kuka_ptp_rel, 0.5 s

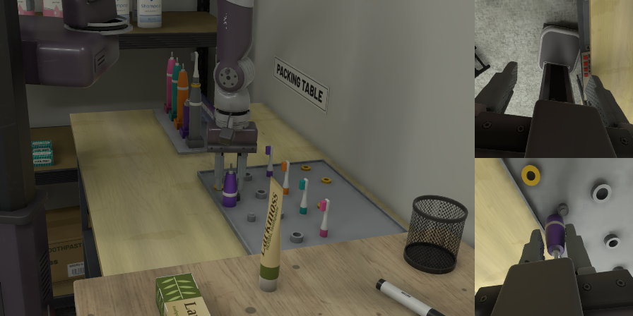R joints 105 29 61 88 0 2 -113, -14 -461 56, 0 0 -100, 13 -99 0, 32. L joints -17 8 7 128 0 37 17, 334 103 327, 0 0 -100, 0 -100 0, 94. Torso joints 870. Base. Camera -1050 -503 549, 92 3 -39, 5 -100 5

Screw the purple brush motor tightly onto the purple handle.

R: PTP_REL {A1 -0.43, A2 -2.00, A3 -0.81, A4 2.43, A5 -0.58, A6 0.41, A7 -1.49}
R: GRIP(0.0)
L: PTP_REL {A1 0.13, A2 0.47, A3 0.75, A4 0.06, A5 0.04, A6 -1.29, A7 -0.16}
SET_torso({t1 6.0})
